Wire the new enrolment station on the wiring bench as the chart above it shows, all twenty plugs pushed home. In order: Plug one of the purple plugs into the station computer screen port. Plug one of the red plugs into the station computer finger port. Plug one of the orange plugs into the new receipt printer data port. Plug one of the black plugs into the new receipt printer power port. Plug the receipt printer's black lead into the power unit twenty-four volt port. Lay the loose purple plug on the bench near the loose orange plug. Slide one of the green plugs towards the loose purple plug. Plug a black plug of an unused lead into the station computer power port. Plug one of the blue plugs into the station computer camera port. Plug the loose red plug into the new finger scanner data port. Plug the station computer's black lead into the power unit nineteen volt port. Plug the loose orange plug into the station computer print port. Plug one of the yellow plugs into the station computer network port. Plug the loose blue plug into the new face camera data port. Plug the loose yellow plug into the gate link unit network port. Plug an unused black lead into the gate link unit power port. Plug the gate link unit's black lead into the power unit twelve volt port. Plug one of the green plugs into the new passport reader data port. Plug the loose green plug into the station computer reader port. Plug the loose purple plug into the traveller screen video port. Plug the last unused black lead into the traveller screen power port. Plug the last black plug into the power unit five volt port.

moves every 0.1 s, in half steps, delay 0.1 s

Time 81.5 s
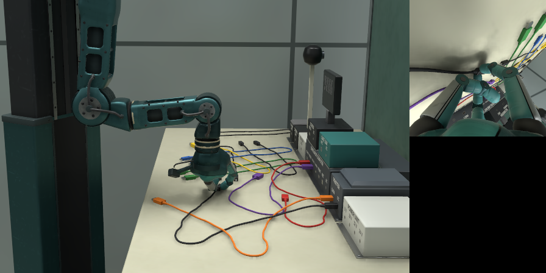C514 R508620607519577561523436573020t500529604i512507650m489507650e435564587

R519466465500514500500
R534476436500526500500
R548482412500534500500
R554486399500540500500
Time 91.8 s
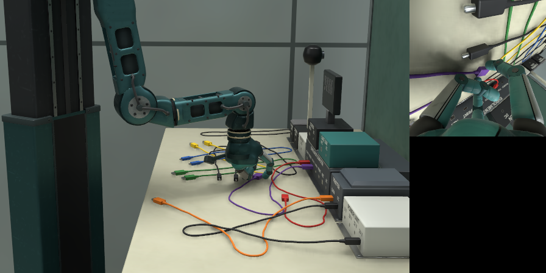C514 R533621632534576555541435565037t500529606i522513653m478513653e458564591

Ri485492493m515491493
Ri485491492m515491492
Ri485491491m515491491
hold
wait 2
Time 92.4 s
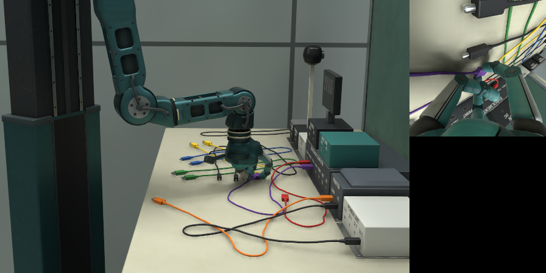C514 R533621632535576555541435565027t500529606i516509651m484509651e458564591

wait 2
R498482499
R492464494
R468456476
R442462458499498502500
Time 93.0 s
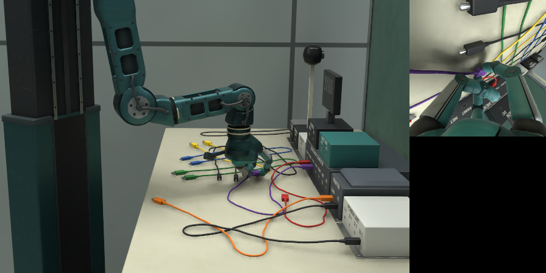C514 R533617631535576555541435565028t500529606i516509651m484509651e457564590

R428472446500486500500
R427482443500472500500
R435494446500458500500
R446500451500450500500
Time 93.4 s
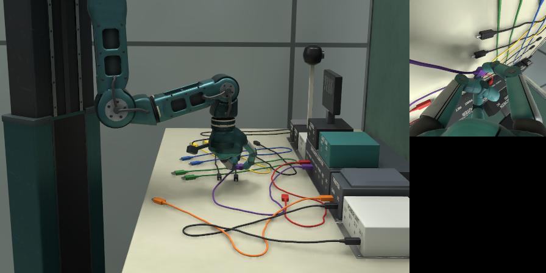C514 R520611621529577557534436568027t500529606i516509651m484509651e445565587

R451504455500446500500
R448504455499444502500
R447502454499442502500
R445502453500442500500
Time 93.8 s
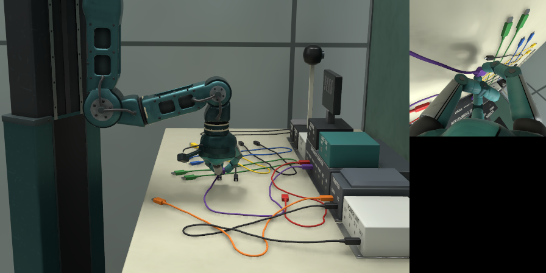C514 R508611612506576564508435576027t500529606i516509651m484509651e440564587

R447502457498444499500
R451502462498448499500
R458502466499454502500
R464502471499462502500
